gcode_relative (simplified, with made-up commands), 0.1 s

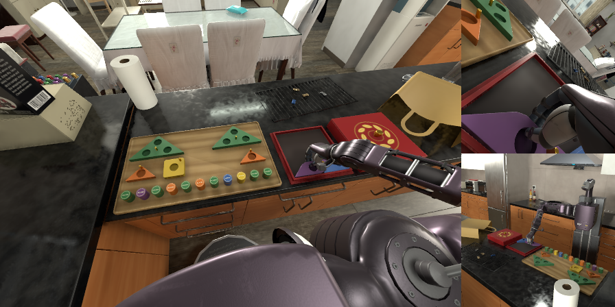R 319 -417 27, -4 -4 -100, 99 -13 -4, 5, tips 13 28 104, 19 47 105, 5 46 105, -9 36 47, -18 36 43. Base. Head -19 56. Camera 117 -26 545, 54 -18 -83, -32 -95 0

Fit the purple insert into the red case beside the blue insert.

G91 G1 X0.1 Y0.0 Z-0.7 A0.0 B0.0 C0.0 S0.0
M100 (thumb) -0.3 -6.0 2.0
M100 (index) 0.5 2.1 1.0
M100 (middle) 0.3 2.9 1.8
